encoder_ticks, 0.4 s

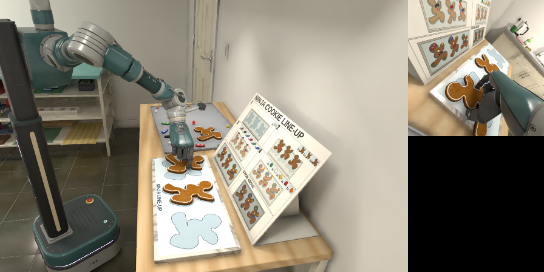R joints 21 108 -60 100 64 -68 126, 259 -653 28, -1 -1 -100, -37 -93 1, 36, tips 15 11 124, 15 81 125, 6 44 67, -10 41 59, -21 40 53. Torso joints 685. Base. Camera -259 -1273 554, 62 64 -46, 73 -68 5
2287,3278,1367,3187,2777,1276,3476,36,15,11,124,15,81,125,6,44,67,-10,41,59,-21,40,53,685,0,0,2048

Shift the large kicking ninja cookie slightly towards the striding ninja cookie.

2296,3319,1354,3194,2803,1298,3445,21,16,22,123,16,69,124,6,44,64,-10,42,56,-21,40,52,685,0,0,2048
